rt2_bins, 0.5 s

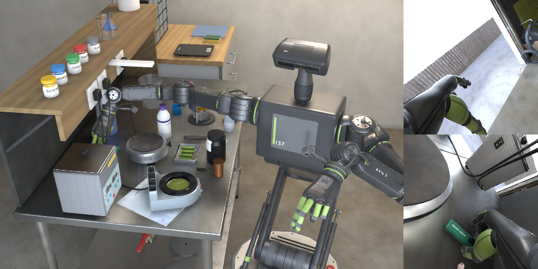R 201 -791 830, -2 -28 -96, 96 26 -9, 19, tips 15 20 124, 21 75 126, 5 33 83, -12 76 122, -21 38 54. L 527 158 1031, 41 -10 -90, -88 20 -43, 96, tips 15 12 123, 23 -105 124, 6 -107 125, -10 -41 66, -21 -39 60. Base. Camera 1454 332 1873, -76 -39 -52, -45 89 -2

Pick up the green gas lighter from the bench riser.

0 130 120 117 150 134 128 204 128 128 128 128 128 128 128 128 128 128 128 128 128 128 128 128 129 128 128 128 128 0 128 128 128 128 128 128 128 128 128 128 128 128 128 128 128 128 128 128
